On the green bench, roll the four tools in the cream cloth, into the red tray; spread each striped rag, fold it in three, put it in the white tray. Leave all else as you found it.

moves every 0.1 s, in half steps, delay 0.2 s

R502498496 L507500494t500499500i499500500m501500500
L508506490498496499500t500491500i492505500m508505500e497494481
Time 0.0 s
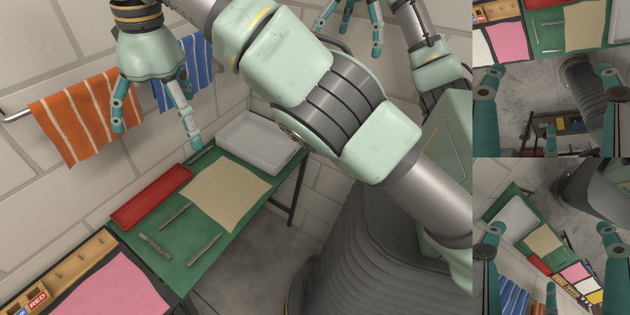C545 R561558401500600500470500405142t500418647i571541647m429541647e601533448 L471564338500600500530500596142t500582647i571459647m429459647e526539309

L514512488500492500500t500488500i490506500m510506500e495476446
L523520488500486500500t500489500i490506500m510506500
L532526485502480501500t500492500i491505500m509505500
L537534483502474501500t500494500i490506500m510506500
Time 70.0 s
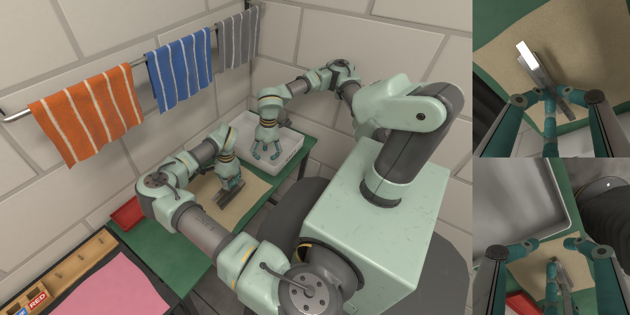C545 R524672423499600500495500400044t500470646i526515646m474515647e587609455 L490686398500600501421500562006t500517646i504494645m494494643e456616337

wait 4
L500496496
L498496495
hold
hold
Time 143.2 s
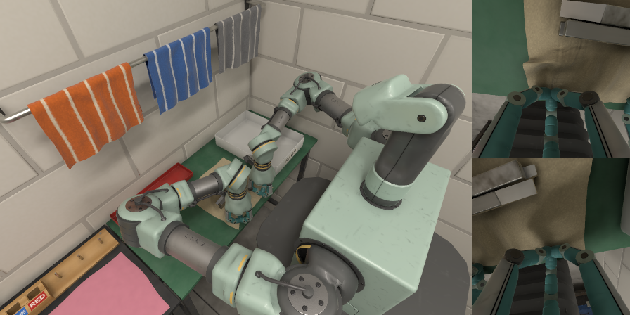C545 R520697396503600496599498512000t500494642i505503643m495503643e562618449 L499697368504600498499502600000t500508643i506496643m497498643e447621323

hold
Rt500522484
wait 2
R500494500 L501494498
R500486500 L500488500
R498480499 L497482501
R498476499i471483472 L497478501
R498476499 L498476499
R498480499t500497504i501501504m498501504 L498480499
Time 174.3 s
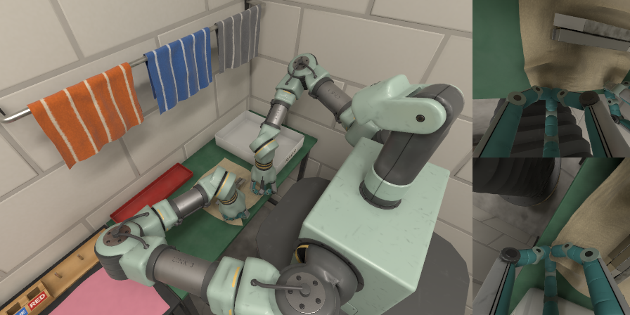C545 R522697398504600498422504562002t500491642i508504641m492503641e555600446 L498692369519597517498483599000t500508643i506497643m496498643e441625308

R498500499t500520486i473485477m527486477
R499502497t500521486
Rm528485477
R498502499
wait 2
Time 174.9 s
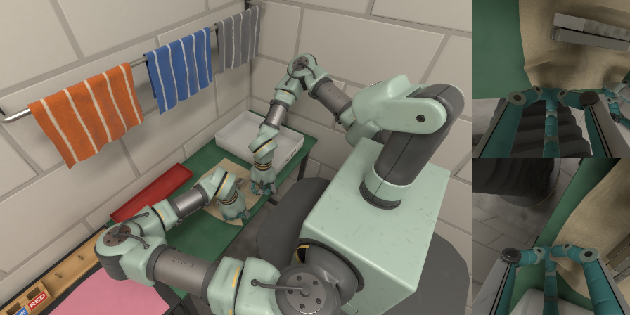C545 R521698398504600498422504562002t500492642i508504641m492504642e555600445 L498692369519597517498483599000t500508643i506497643m496498643e441625308

R501502498m528485476
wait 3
R501500498
hold
Ri472485476
hold
hold
R503496499 L498494499
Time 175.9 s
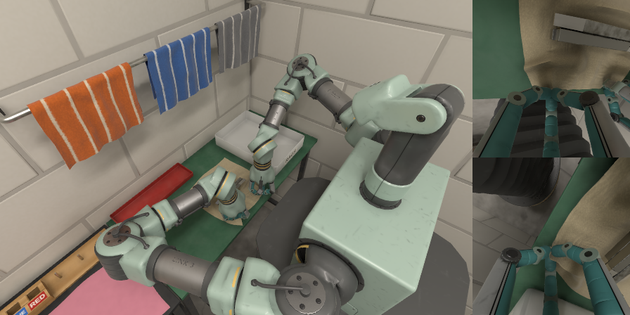C545 R521698398504600498422504562002t500492642i508504642m492503642e555600445 L498692369519597517498483599000t500508643i506497643m496498643e441625308

R503488499 L494490500
R502478501 L488484502
R501470503 L485480505
R498464506 L484476508
R495462507 L482474512
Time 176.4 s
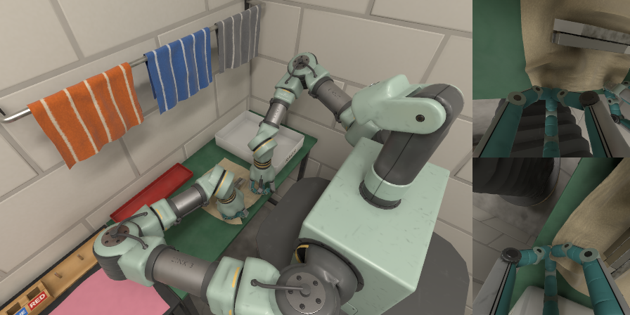C545 R521695398504600498422504562002t500492642i508504642m492503642e556598446 L497690370519597517498483599000t500507643i506497643m496498643e440624307

R487462510 L480474516
R482464512 L478474517499500502500
R478466517 L478474517498502506500
R477468519 L477474519495504511500
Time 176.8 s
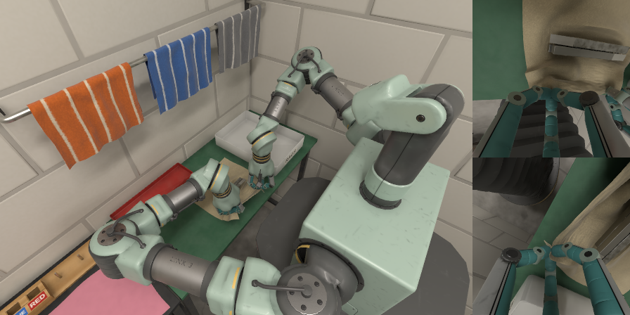C545 R519689400503600498422504562002t500492642i508504642m492503642e557593445 L493686372519597517498483599000t500507643i506497643m496498643e440620307

R474470520501500503500 L479476519495506513500
R474472520 L476478520494506515500
R474476520502500505500 L476484520495504513500
R474478521504500506500 L474488520495502511500
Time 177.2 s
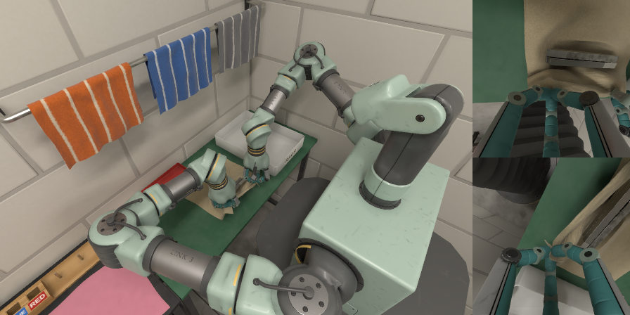C545 R514684404503600498422503562002t500492642i508504642m492503642e558590445 L488682376512598513502487599000t500508643i506497643m496498643e441615311

R471484522 L474494520
R469488522 L472496521
R468494524 L472496521
R468496524 L472498521
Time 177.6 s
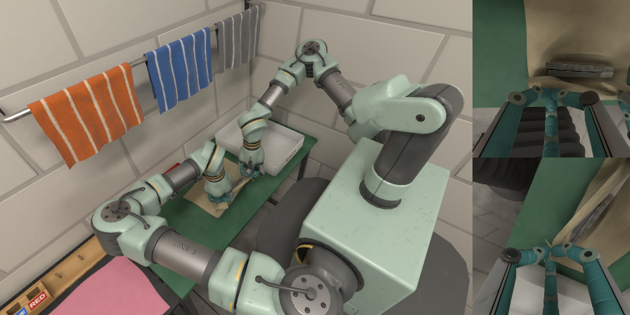C545 R508681408500600499421500562002t500492642i508504642m492503642e559588445 L483681380508599511503489599000t500508643i506497643m496498643e442612314

R468498524 L473502519
R469502522 L474506520
R472508521 L475514518
R472516521 L478520517
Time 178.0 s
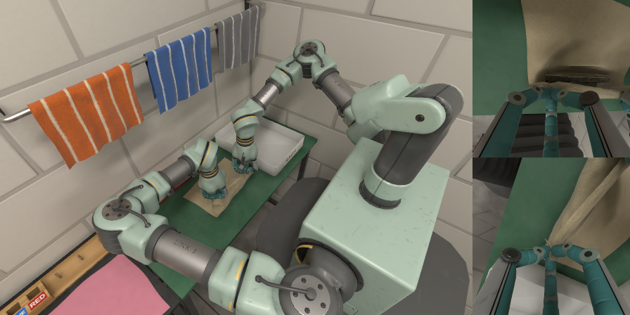C545 R503682412500600499421501562002t500491642i508504642m492503642e557589444 L478682384508599511503489599000t500508643i506497643m496498643e443612315

R474524520 L479524515
R478528517 L482524512
R484528513 L485524509
R487526510 L488524508
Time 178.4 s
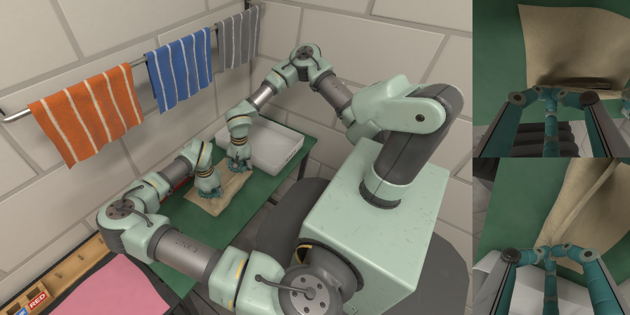C545 R499685416500600499421501562002t500491642i508504642m492503642e554592444 L475685387509599511503489599000t500508643i506497643m496498643e443614316

R491522507 L493520506
R494518504 L495516502
hold
R500504500 L500504500
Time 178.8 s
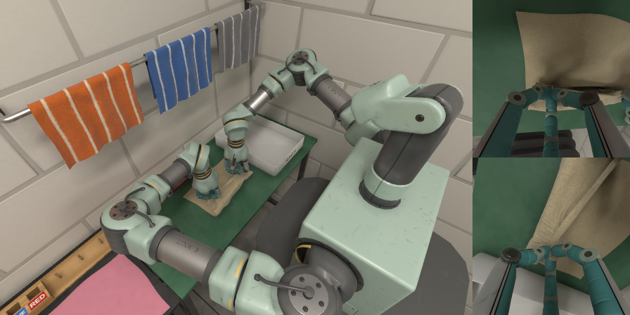C545 R497690417500600500421501562002t500491642i508504642m492503642e552596443 L473689388508599511503489599000t500508643i506497643m496498643e444617317

hold
hold
hold
R501502498 L499502497
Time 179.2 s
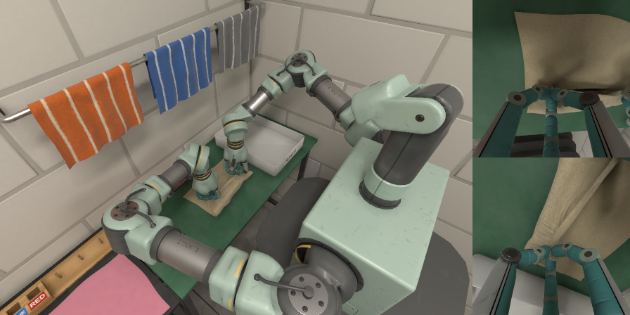C545 R496691418500600500421500562002t500491642i508504642m492503642e552596443 L473690388508599511503488599000t500508643i506497643m496498643e444617317

R500506500 L499506497
R499508502 L497510497
R499510502 L497512497
R499512502 L497512497
R499512502 L499512497
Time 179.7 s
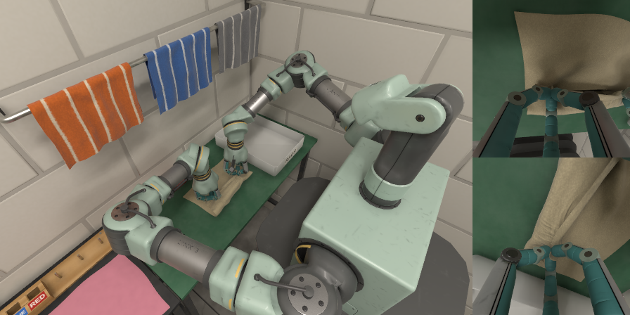C545 R496692418500600500421500562002t500491642i508504642m492503642e552597443 L473692388508599511503488599000t500508643i506497643m496498643e444618317

hold
L501502498
hold
hold
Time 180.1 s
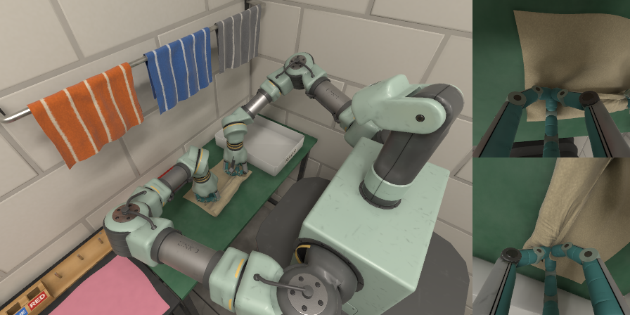C545 R496694418500600499421500562002t500491642i508504642m492503642e551598443 L472694388508599511503488599000t500508643i506497643m496498643e444619317

Rt500518488i475486480m525487480 Lt500479486i473515475m526514476
Rt500506497i488494493m512495493 Lt500493495i487507490m511506491
Rt500490503i506504503m494505503 Lt500509502i506496501m491495502
Rt500485505i512508505m487509505 Lt500516504i514490504m484491504
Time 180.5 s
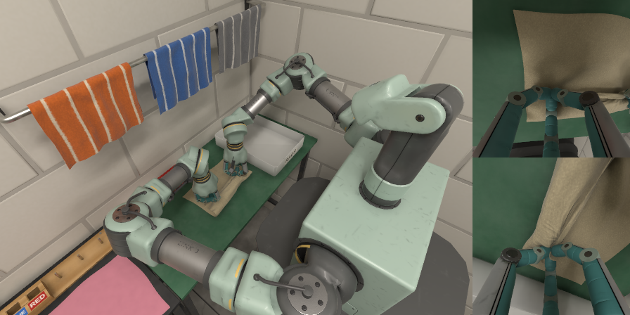C545 R496694418500600500421500562002t500491642i508504642m492503642e551598443 L472694388508599511503488599000t500507643i506499643m496498643e444619317

Rt500483505i514510505m485510505 L501498498i513490504m483490504
Rt500485504m489507503 Lt500509502m483490504
Rt500488503i504503501m496503501 Lm487492502
Rt500493501 Lm490494502
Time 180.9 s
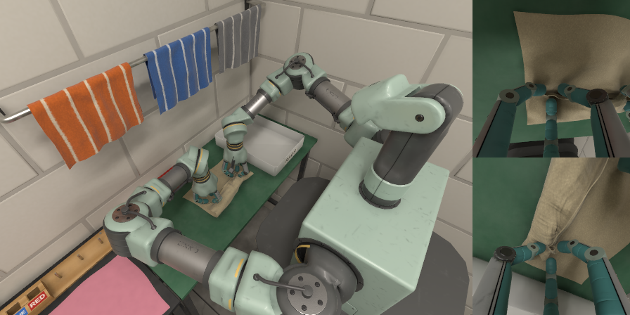C545 R496694419500600500421500562032t500476647i520512647m479512647e551598443 L472694388508599511503488599026t500522647i518490646m483490646e444619317

Ri499499500m501499500
Rt500499500m501499500
Rt500501500 Lm497499501
Rt500502500 Lm499499501
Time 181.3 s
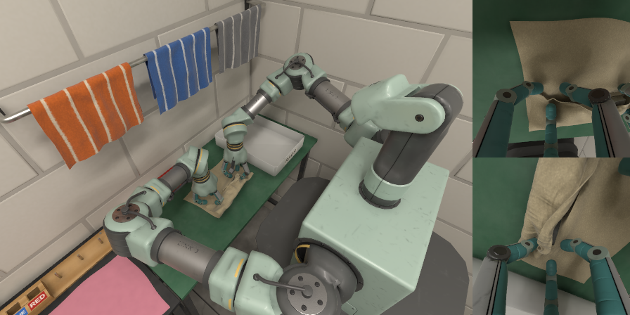C545 R496694418500600500421500562036t500470647i521512647m479512647e551598443 L472694388509599511503489599033t500523647i520489647m476486647e444619317

Rt500503500 Lm500500501
L501498498500500500500m501501501
Rt500503500
L501498498m501501500
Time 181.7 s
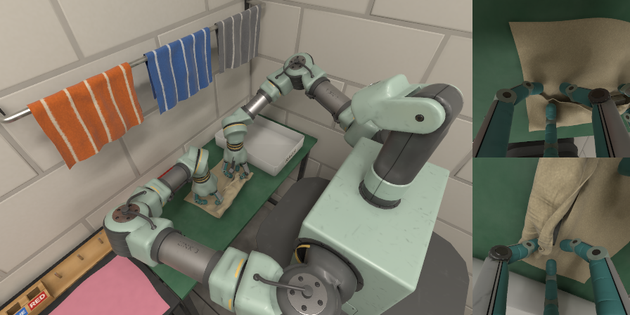C545 R496694418500600500421500562034t500473647i521512647m479512647e551598443 L472694388509599511503489599033t500523647i520489647m476486647e444619317

Rt500502499 Lm502502500
Lm502502499
Lm502502499
R503496499t500496500i504502500m496502500 L501496498t500505500i505497500m497499499
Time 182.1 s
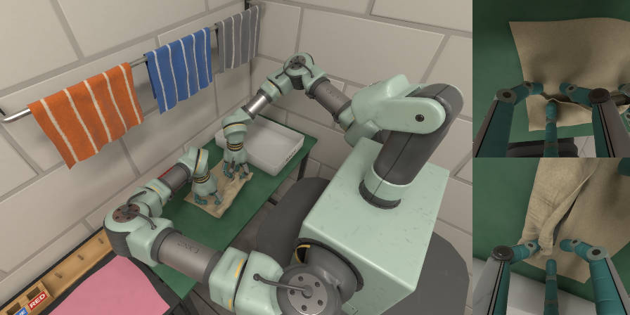C545 R496694418500600500421500562032t500476647i521512647m479512647e551598443 L472694388509599511503489599031t500523647i520489647m478488648e444619317

R502492501 L499492497
R503488503 L497488497m496497500
R504482506 L493482495
R503476508 L491476496m500499500
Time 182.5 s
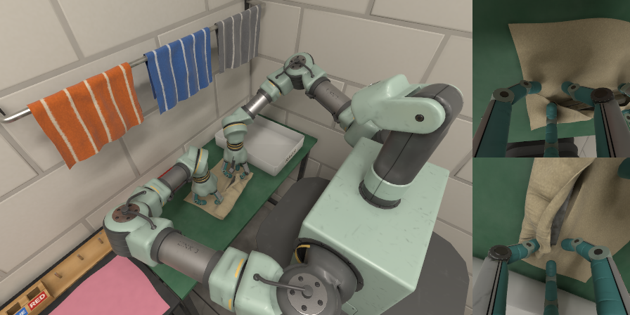C545 R496693419500600500421500562040t500472647i524514647m476514647e552598444 L472693388509599511503489599040t500528647i524486647m476486647e444619317

R502470512 L488472497
R499468513 L486468498
R497468512 L485468500
R495470511 L485468500
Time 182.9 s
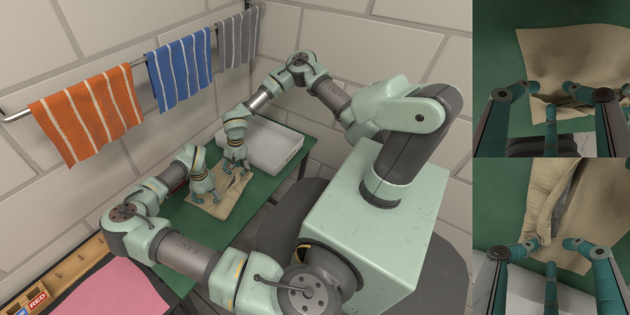C545 R496689421500600500421500562040t500472647i524514647m476514647e553595444 L470689388509599511503489599040t500528647i524486647m476486647e443616316

R493470510 L487472501
R493474510 L488474502
R495478507 L492478503
R497484503 L496484500
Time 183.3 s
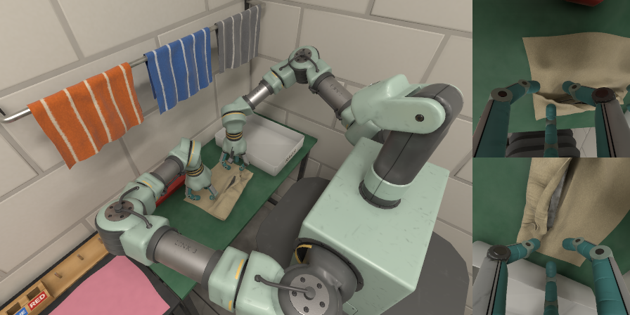C545 R495684423500600500421500562040t500472647i525514647m476514647e554593444 L467684388509599511503489599040t500528647i524486647m476486647e443613315

R499490502
hold
hold
L501498498
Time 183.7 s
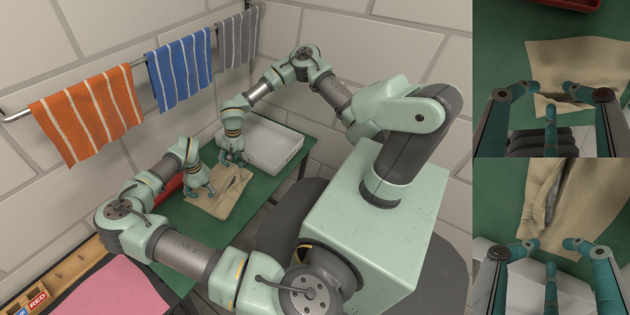C545 R494683424500600500421500562040t500472647i525514647m476514647e555592444 L466683389509599511503489599040t500528647i524486647m476486647e443612315

hold
R501498498500502500500t500494500i505503500m495503500 Lt500507500i506497500m494497500
R498498499500508500500t500491500i508504500m492505500 L501498498500498500500t500508500i507496500m493496500
R497498501500514500500m493504500 L498498499499496502500
R495498502500522500500 L496498498499492502500i503498500
R494496504502530501500 L494496500499490502500
R493496506502536501500 L494496500499486502500
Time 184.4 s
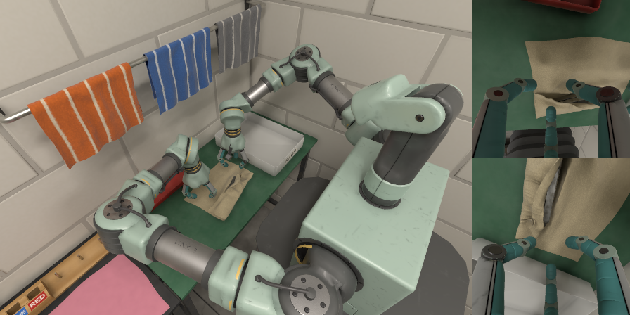C545 R494683424500600499425500566056t500464647i531518647m469518647e554592444 L466683389508599511502489599055t500536647i531483647m469482647e443612315

R492496508500540500500 L492496499498486504500
R491498507500542500500 L494498500498484504500
R491498507500542500500 L491498501498486504500
R491498505500542500500 L493498501498486504500
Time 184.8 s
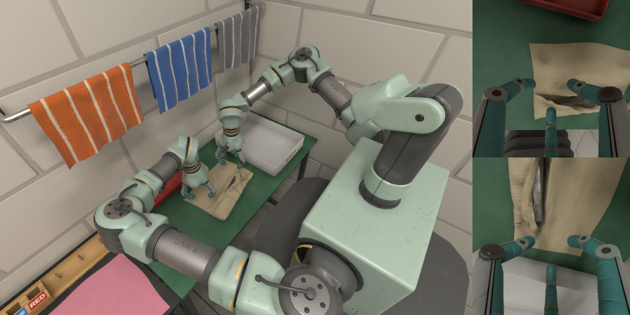C545 R492683426500600500440500580058t500463647i532518647m468518647e554593444 L465683389506599511494490599056t500536647i531482647m469482647e443612316

R491498507500542500500 L491498501498486504500
R491498507500542500500 L494498500498484504500
R491496507502540501500 L494498500499484502500
R491496507502540501500 L494498500499484502500
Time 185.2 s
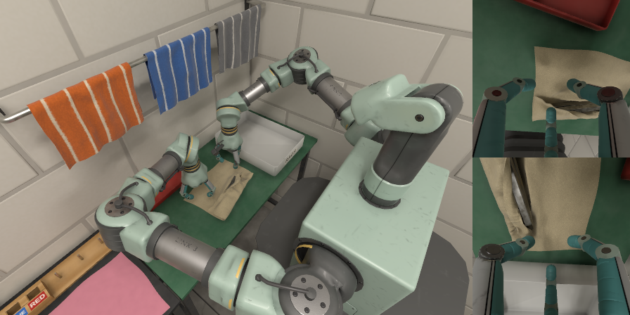C545 R490683427500600499465501594058t500463647i532518647m468518647e553594443 L463683389503599510485491598056t500536647i531482647m469482647e443611316

R491496505502540501500 L493498501499486502500
R493498506500542500500e489504495 L493498501497486503500
R493498506500542500500 L493500501497486503500
R492498508500542500500 L493498501498486504500
